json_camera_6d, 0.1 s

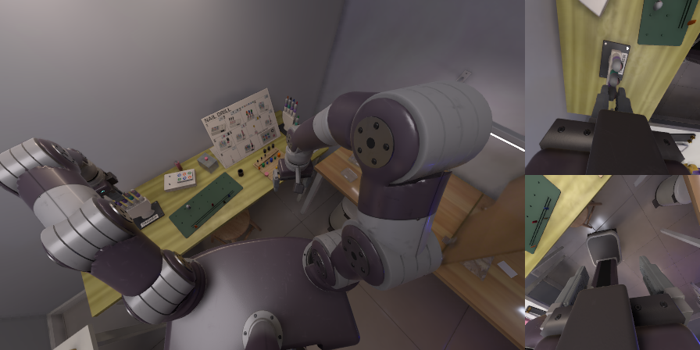R 96 32 646, 0 54 84, 99 -12 8, 94. L -567 82 747, 0 54 84, 62 66 -42, 17. Base. Camera 1676, 0 -54 -84
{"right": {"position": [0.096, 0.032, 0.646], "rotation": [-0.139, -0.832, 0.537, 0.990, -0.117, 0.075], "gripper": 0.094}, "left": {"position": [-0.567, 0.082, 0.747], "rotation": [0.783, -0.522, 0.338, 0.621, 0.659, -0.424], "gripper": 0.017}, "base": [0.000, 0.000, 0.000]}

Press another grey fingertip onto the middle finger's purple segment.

{"right": {"position": [0.097, 0.033, 0.646], "rotation": [-0.139, -0.833, 0.536, 0.990, -0.116, 0.076], "gripper": 0.094}, "left": {"position": [-0.566, 0.090, 0.755], "rotation": [0.783, -0.522, 0.338, 0.622, 0.659, -0.424], "gripper": 0.000}, "base": [0.000, 0.000, 0.000]}
